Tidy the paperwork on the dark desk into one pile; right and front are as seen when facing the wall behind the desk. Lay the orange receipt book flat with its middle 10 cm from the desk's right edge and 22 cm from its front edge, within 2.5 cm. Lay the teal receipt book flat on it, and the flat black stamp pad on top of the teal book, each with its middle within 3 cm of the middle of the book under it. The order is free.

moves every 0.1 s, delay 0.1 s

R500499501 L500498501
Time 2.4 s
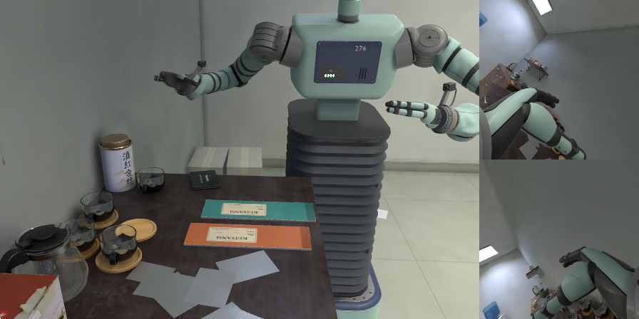C523 R457566544539488409411471466081t513490603i518589604m503590605e498585653 L584565478405490529526523594081t513510603i518411604m503411605e690578530

R501495502e497494502 L500494501e500493499
R501487502499500500500e492482505 L501486502499500500500e501480499
R500480502e489473506 L501479503e501469500
R500478502e488471506 L500477502e499465500
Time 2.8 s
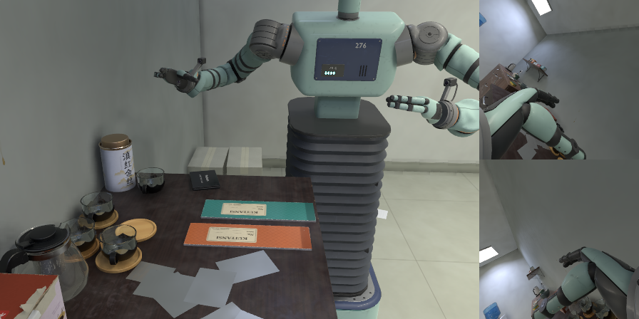C523 R457562544539487409411470466081t513490603i518589604m503590605e496581655 L584561478405490529526524594081t513510603i518411604m503411605e690574529

R500481501e489473505 L500481501e498467500
R500489500501500500500e490479503 L501490500501500500500e498476499
R500496499e493487502 L500498499e499489498
Re496495501 Le500498498
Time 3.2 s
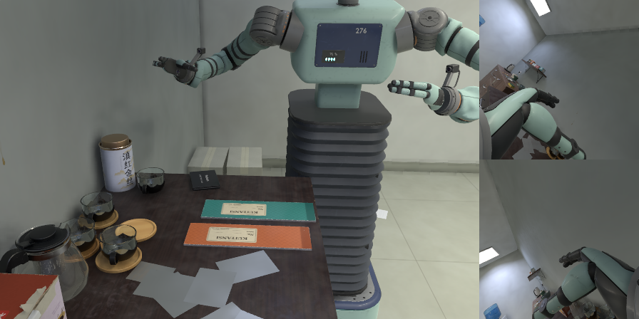C523 R457555544539487409411470466081t513490603i518589604m503590605e491569657 L584555479405490529526523594081t513510603i518411604m503411605e690561529

hold
hold
hold
Ri500501500
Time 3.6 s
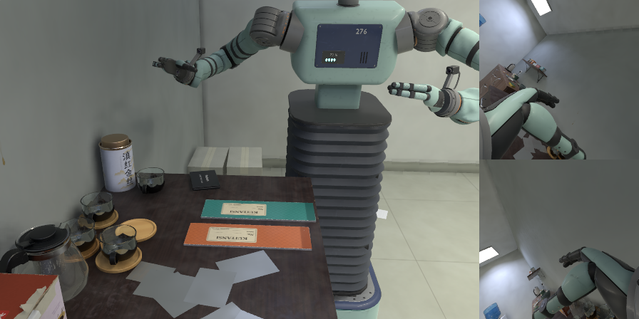C523 R457556543539488409411471466081t513490603i518589604m503590605e490568657 L584556478405490529526523594081t513510603i518411604m503411605e690560529

Rt500495498i500506497m500503498
Rt500488494i500513493m500510495
Rt498484490i500517490m500516490
Rt499485489i500516488m500517488
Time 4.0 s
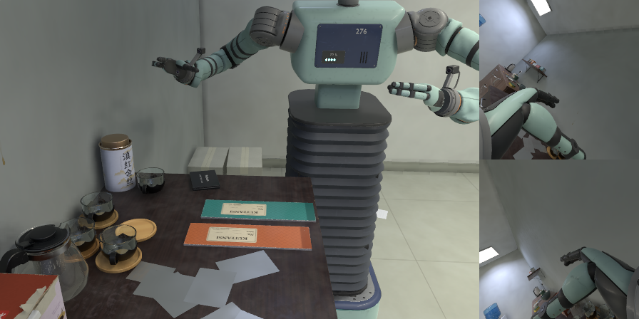C523 R457556544539488409411471466081t513482600i518595602m503596602e490568657 L584556478405490529526523594081t513510603i518411604m503411605e690560529

Rt500490491i500512490m500512490
Ri500509492
Rt501497497i500504496
hold
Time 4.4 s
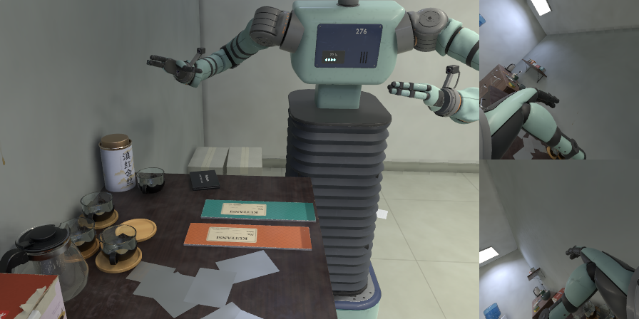C523 R457556544539488409411471466081t512470590i518611590m503610591e490568657 L584555478405490529526523594081t513510603i518411604m503411605e690560529

Ri500499500 L500499501
L497506503497499496500
L489519506492498489500
L481534509487497482500
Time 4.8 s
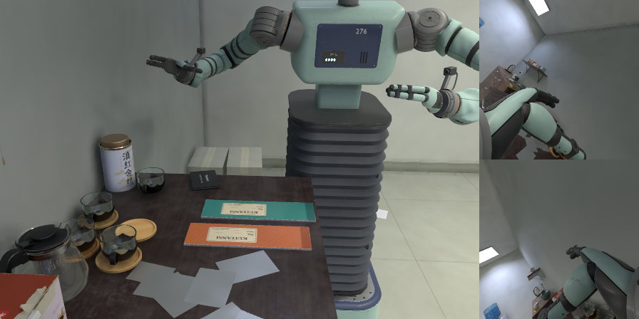C523 R457556544539488409411471466081t513469589i518610590m503611590e490568657 L582558479404495528526525593081t513510603i518411604m503411605e689560529

L475550514480498473500e489506493
L472565520472500465500e486505491
L474576525466504458500e483508490
L480583531460510453500e480510490
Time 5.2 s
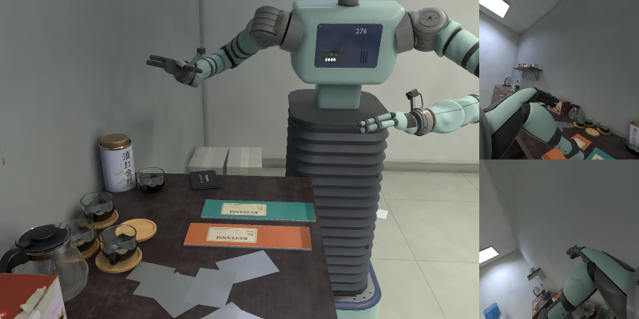C523 R457556544539488409411471466081t513469589i518610590m503611590e490568657 L571586485413546519540543581081t513510603i518411604m503411605e684564526

L490584533453518449500e478510490
L500579534449526445500e475509489
L510569532447534444500e473508489
L516555527447540444500e472508490
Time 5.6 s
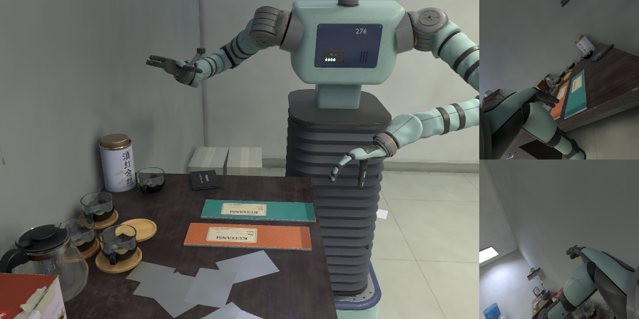C523 R457556544539488409411471466081t513469589i518610590m503611590e490568657 L570625499473594479591532526081t513510603i518411604m503410605e674571523

L518538521448544445500e470507490
L517522516451547447500e471507492
L513508513455546450500e472507494
L508498511459543453500e474506496
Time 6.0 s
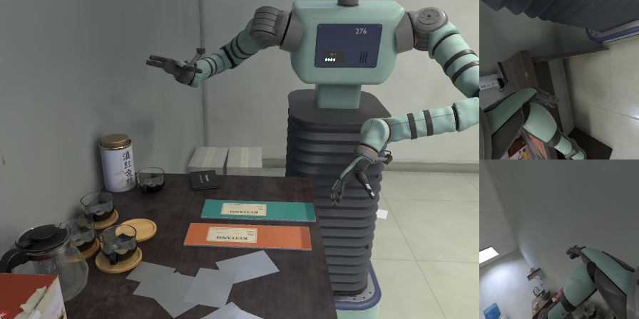C523 R457556544539488409411471466081t513469589i518610590m503611590e490568657 L578639505502557418579449466081t513510603i518411604m503410605e663575520

L503491510464539458500e476506497
L499488510469533465500e480505498
L497488509475525472500e484505500
L497489507482517480500e488503501
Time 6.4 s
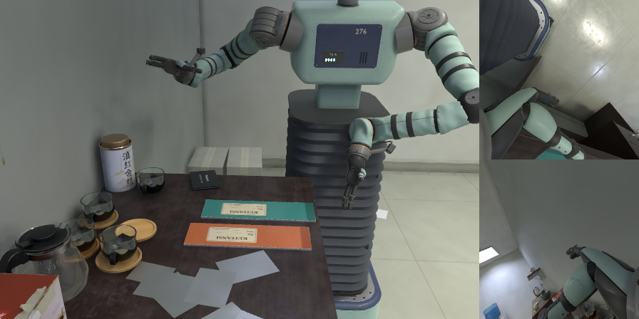C523 R457556544539488409411471466081t513469589i518610590m503611590e490568657 L577635509470515406514403480081t513510603i518411604m503410605e653577518

L499493504489510488500e493502500
L500496502495504495500e497502500
hold
hold
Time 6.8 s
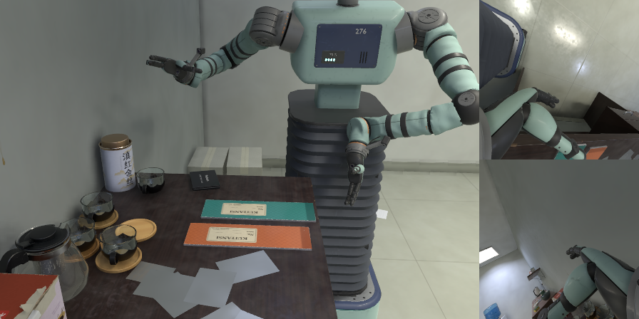C523 R457556544539488409411471466081t513469589i518610590m503611590e490568657 L576632510459507409497400494081t513510603i518411604m503410605e649578518

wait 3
L502498501
L502497501
hold
hold
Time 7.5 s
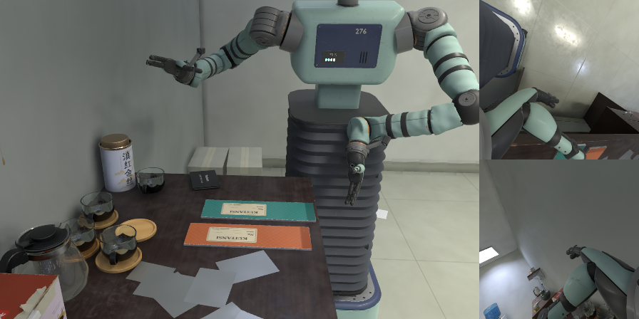C523 R457556544539488409411471466081t513469589i518610590m503611590e490568657 L576632510460507409497400493081t513510603i518411604m503410605e650578518

hold
R502502497501500501500
R503512487504500502500
R504527472510499504500
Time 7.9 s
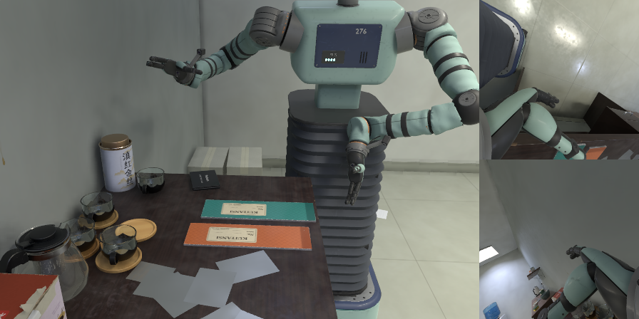C523 R457557542539490408411470466081t513469589i518610590m503611590e490568657 L577632510460507409497400494081t513510603i518411604m503410605e650578518

R508543456516498508500
R515555442520496513500
R523561433525494519500
R529562431529492525500
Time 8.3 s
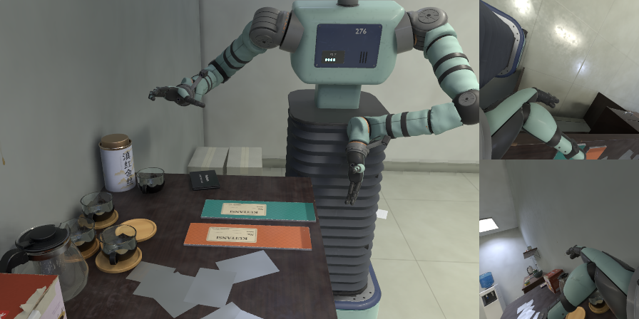C523 R462580520543518411418467454081t513469589i518610590m503611590e481579643 L576632510460507409497400493081t513510603i518411604m503410605e650578518

R530559434530490532500e468515433
R525551441529489538500e471507431
R516540451527489541500e474498433
R504527461523491540500e479492440
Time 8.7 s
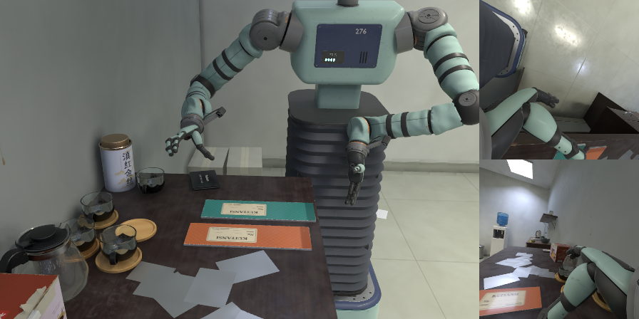C523 R473607492531571436446458427081t513469589i518610590m503611590e468587614 L577632510460507409497400493081t513510603i518411604m503410605e650578518

R495515470519494536500
R492506479515496529500
R493500488509497520500
R496498495504499510500
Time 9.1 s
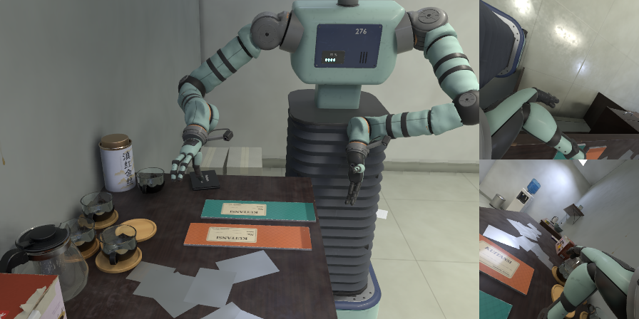C523 R469615481495591459474459412081t513469589i518610590m503611590e461583593 L577632510460507409497400493081t513510603i518411604m503410605e650578519

hold
hold
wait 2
R501497501
R502496502
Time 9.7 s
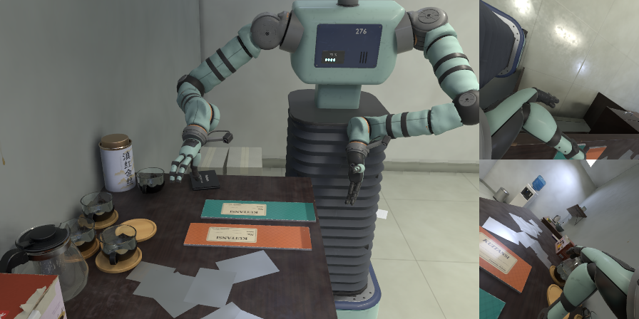C523 R468615480490592461476460411081t513469589i518610590m503611590e460582590 L577632510460507409497400493081t513510603i518411604m503410605e650578519

hold
hold
hold
R501511500t500504504i500495504m500496504 L492502498t500496501i500504501m500505500
R501524500501500500500t500507507i500492507m500492507 L483506495t500490501i500510501m500510500
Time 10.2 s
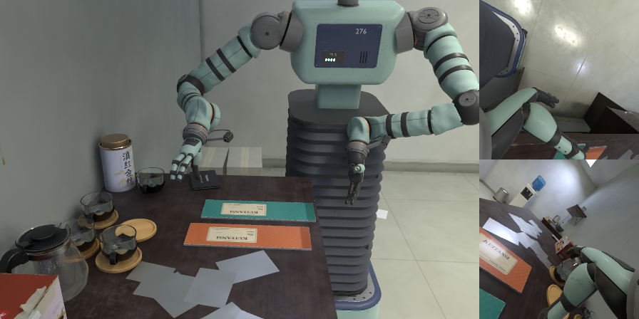C523 R469614480490592461476460412081t513469589i518610590m503611590e460582590 L577632510460507409497400493081t513510603i518411604m503410605e650578519

R501527501t500511508i500488509m500488509 L479507494t500489501i500512501m500512500
R500523501t500509506i500487508m500488508 L480506494t500487500i500512500m500512500
R501512501t500507504i500492505m500495504 L483505495t500489500i500511500m500512500
R502502501i500495503m500495503 L486504496t500489500i500511500m500512500
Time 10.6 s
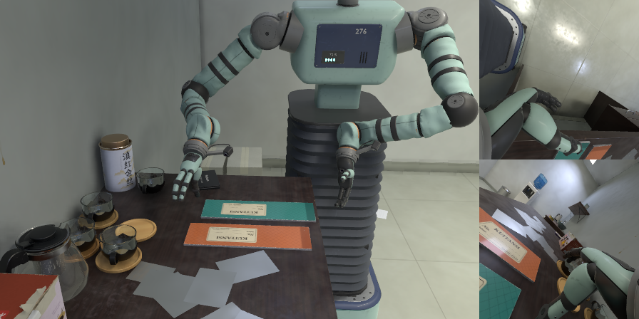C523 R468626480490592462476461411081t513478597i518598599m503599600e464587590 L568635507460507409497400494062t513498605i518424606m504423605e642580519

Rt500505502 L492502498t500487500i500511500m500512500
Rt500503501i500494502m500495501 Lt500497500i500501500m500501500
Rt500496498i500499500m500499501 Lt501486498i500508499m500504499
Rt500500501i500501500 Lt500499500i500505500m500504500
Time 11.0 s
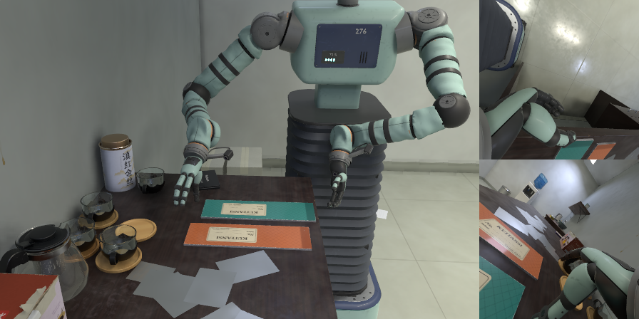C523 R469627480490592462476461411081t513484600i518592602m503594602e465588590 L564637506460507409497400494038t513486605i518436606m504436605e638580519

Rt500508503i500495502m500497501 Lt500497500
Rt500501500i500501500m500499500 Lt500499500i500502500m500501500
R500499501t500501500i500502499m500501500 Lt501485497i500509498m500504499
R500501500t500498499 Lt500498500i500502500m500501500
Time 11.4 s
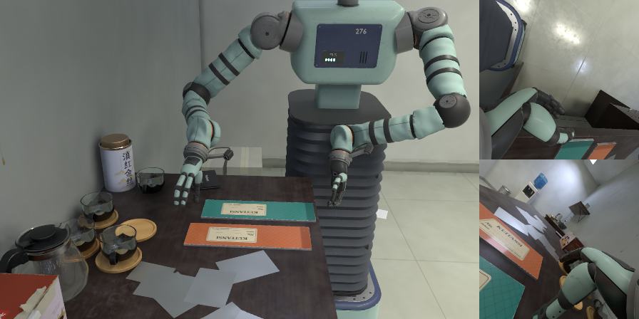C523 R469627480490592462476461411081t513487602i518590603m503592603e465588590 L564637506460507409497400493029t513482604i518441606m504439605e638580519

R500503499m500501500 Lt499503500i500498500
R501503499 Li500495501
R501503500
R501503501
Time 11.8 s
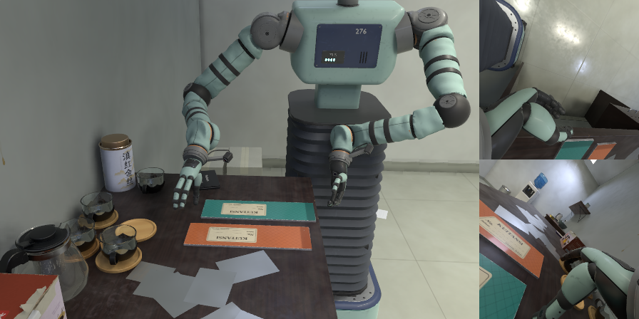C523 R468628480490592462476461411081t513485601i518594602m503594603e465588590 L564637506460507409497400493026t513479604i518442605m504440605e638580519

R501503501
R501503501 Lt500500501
R501503501
R501503501
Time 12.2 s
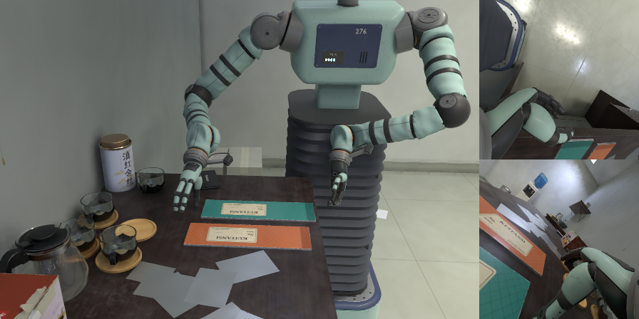C523 R468631480490592462476461411081t513485601i518594602m503594603e466589590 L564637506460507409497400493028t513481604i518441606m504440605e638580519

R501503501
R501498501
R500498501t500499500
hold
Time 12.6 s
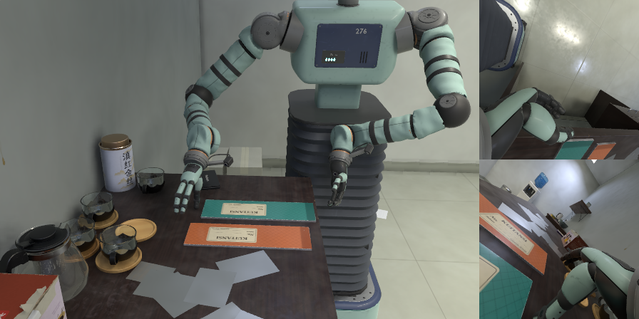C523 R468631480490592462476461411081t513486601i518594602m503594603e467590589 L564637506460507409497400494028t513481605i518441606m504440605e638580519

hold
hold
hold
R507498501
R514498501
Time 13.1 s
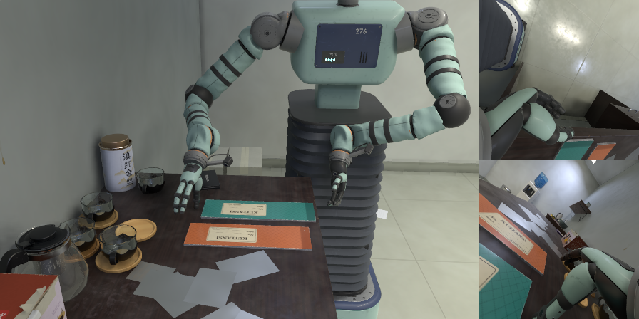C523 R469631480490592462476461411081t513485601i518594602m503594603e467590590 L564637506460507409497400493028t513481605i518441606m504440605e638580519

R519498500
R521497500
R523497500t501500500
R523498500
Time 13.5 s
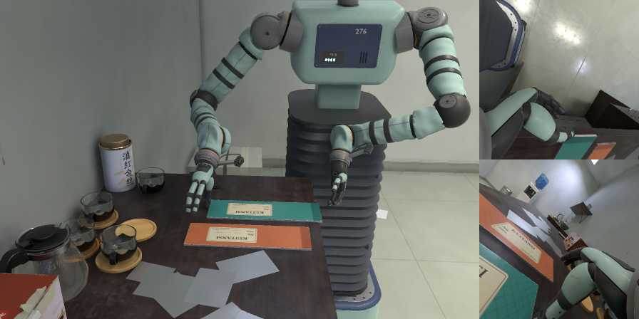C523 R477631479490592462476461411081t512485601i518594602m503594603e470593589 L564637506460507409497400493028t513481605i518441606m504440605e638580519

R520498501
R518498501
R516498500
R511497500
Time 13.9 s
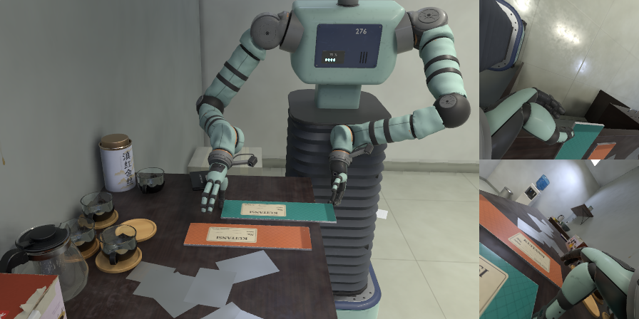C523 R485631479490592462476461411081t513485601i518594602m503594603e476598589 L564637506460507409497400493028t513481605i518441606m504440605e638580519

R503492501
R496487501
R496490501
hold
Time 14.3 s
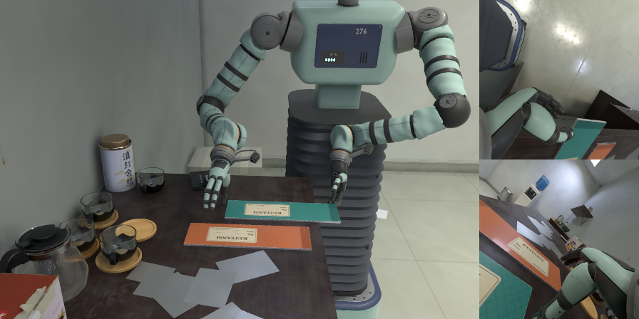C523 R486628479490592462476461411081t513485601i518594602m503594603e476598588 L564637506460507409497400493028t513481605i518441606m504440605e638580519

hold
hold
R498496493504498500500t500496498i500503498m500504498 L497499493t500499500i500501500m500501500
R495495484509496499500 L493500485t500497500i500503500m500503500
R493498478513494498500i500503498m500503498e480475463 L491501482500501500500t500495499i500503499m500501500
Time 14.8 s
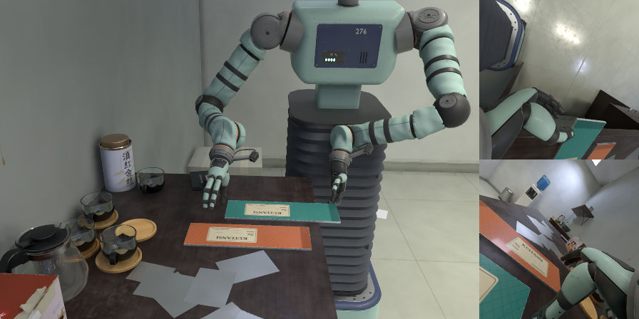C523 R485627478491593464478463410081t513484600i518594601m503595603e474596586 L563637505460507409497400494028t513481605i518441606m504440605e637579519

R493500476515492497500 L492501481t501491498i500506499m500502500
R492501477516492497500 L493500484t500499500i500501500
R493502478516493498500 L494499486t500497500i500502500
R494504481512494498500 L496499488t499502501m500502500
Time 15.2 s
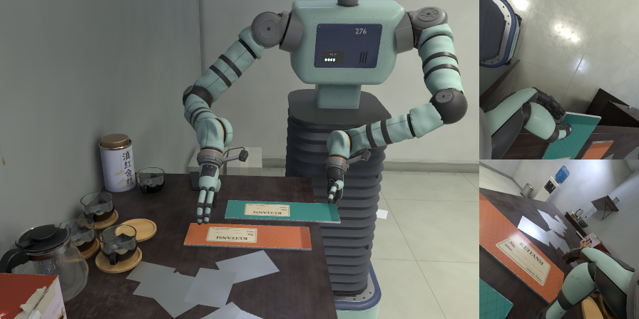C523 R482629468497599485487485402081t513481599i518597599m503598601e467585569 L559638497459507409497400494018t513474604i518446605m504443605e634576517

R495506484508495498500 L497499491t500499500m500501500
R497503491504498499500 L498498496t500494498i500505499m500503499
L500498499t500499500i500499500m500501500
R501498502500500500500 Lt500496499i500501500m500501500
